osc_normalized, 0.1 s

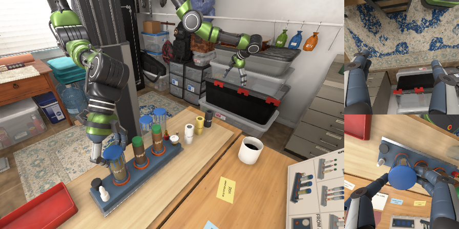R 659 -228 1016, 0 0 -100, -62 79 0, 48, tips 0 -32 145, 12 33 146, -12 33 146. L 441 594 970, 0 0 -100, -100 0 0, 126, tips 0 75 145, 12 -74 147, -12 -74 147. Base. Camera 1014 -248 1383, -68 44 -59, 55 84 -1

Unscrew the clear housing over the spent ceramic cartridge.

[0.000, 0.000, 0.000, 0.000, 0.000, 0.000, 0.49, 0.000, 0.015, -0.012, 0.000, -0.016, -0.008, 0.000, -0.019, -0.008, 0.000, 0.000, 0.000, 0.000, 0.000, 0.000, -1.00, 0.000, 0.000, 0.000, 0.000, 0.000, 0.000, 0.000, 0.000, 0.000, 0.000, 0.000, 0.000]
